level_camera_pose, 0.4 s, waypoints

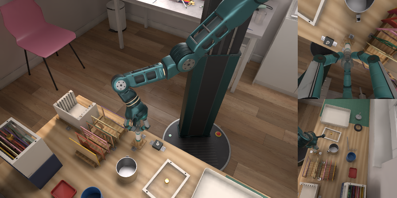R -54 811 538, 0 100 0, -83 0 56, 25, tips 0 -21 152, 18 10 152, -18 10 152. Base. Camera 959, 0 76 65, 100 0 0
R486703384500600500417500556025t500500500i500500500m500500500 B500500500

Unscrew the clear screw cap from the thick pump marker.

R486702384500600500419500558027t500499500i501501500m499500500
